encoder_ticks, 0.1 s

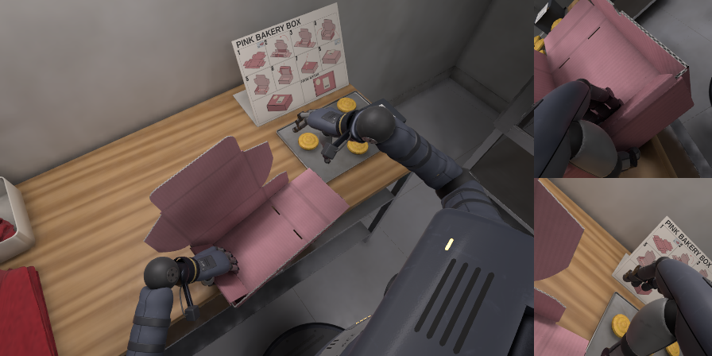R joints 39 45 -22 127 41 -94 35, 520 -230 1055, 16 2 -99, 98 13 17, 96, tips 15 -12 123, 20 104 125, 4 106 126, -13 107 121, -28 104 102. L joints 21 37 -35 107 74 -77 -52, 416 118 825, 0 -5 -100, 2 100 -5, 32, tips 15 -25 123, 21 -76 125, 4 -67 124, -12 -71 122, -28 -80 109. Torso joints 712. Base. Camera 132 154 1728, 45 -29 -84, -54 -84 0
2490,2558,1798,3497,2517,983,2451,96,15,-12,123,20,104,125,4,106,126,-13,107,121,-28,104,102,2293,2464,1652,3267,2887,1173,1451,32,15,-25,123,21,-76,125,4,-67,124,-12,-71,122,-28,-80,109,712,0,0,2048

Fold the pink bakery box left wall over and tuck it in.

2488,2558,1797,3497,2516,985,2451,96,16,-11,123,21,106,125,4,105,126,-13,107,121,-28,104,102,2255,2472,1695,3246,2959,1203,1380,16,17,-51,115,21,-61,123,5,-59,122,-12,-66,121,-28,-78,109,713,0,0,2048
